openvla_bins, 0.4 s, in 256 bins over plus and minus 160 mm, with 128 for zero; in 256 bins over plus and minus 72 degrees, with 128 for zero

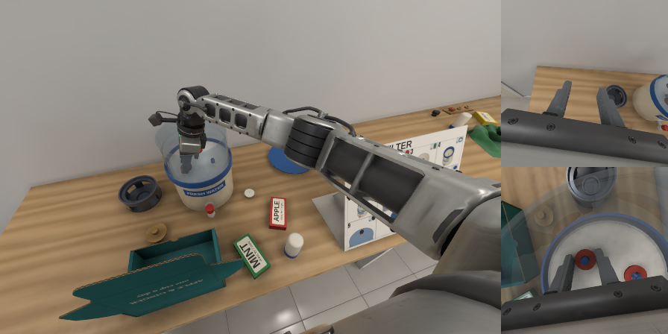R -200 -8 569, -33 72 62, -29 -70 66, 35. L -576 -28 321, -9 -10 99, 99 -9 8, 43. Base. Camera 577, 0 -69 -73

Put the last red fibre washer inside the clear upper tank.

128 121 120 128 128 128 99 128 128 128 128 128 128 99 128 128 128
